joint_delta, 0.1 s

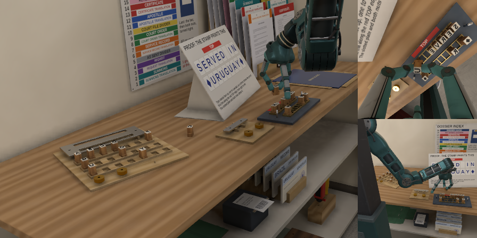R joints 62 21 87 44 -89 111, 374 -362 99, 13 -4 -99, -97 -22 -12, 81, tips 0 -15 152, 14 8 150, -99 57 134. Torso joints 724. Base. Camera -237 947 519, 59 -74 -34, -80 -60 -8

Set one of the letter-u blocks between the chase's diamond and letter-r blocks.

R520563412427550646485t500504498i494497497m500500500 B500500500
